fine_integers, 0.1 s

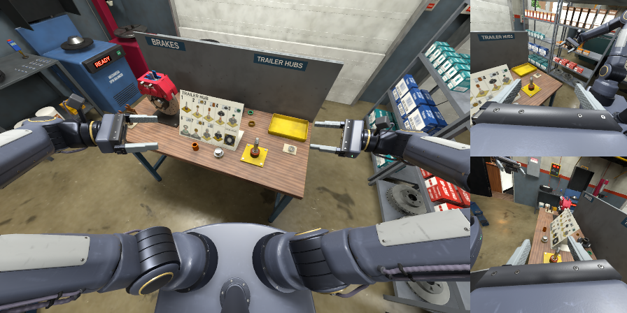R 407 -274 387, 40 88 -27, 90 -31 32, 76. L 367 240 446, 28 -93 -25, -95 -30 6, 110. Base. Head 0 55. Camera 44 0 780, 57 0 -82, 0 -100 0
40745,-27447,38650,-16120,-14706,-15223,7574,36686,23970,44560,16570,-11552,12305,11000,0,0,0,6,9579

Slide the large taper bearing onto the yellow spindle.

44515,-25188,35259,-17906,-15083,-13563,7138,38813,24953,43673,18300,-11735,11488,11000,-2,0,0,1,9572
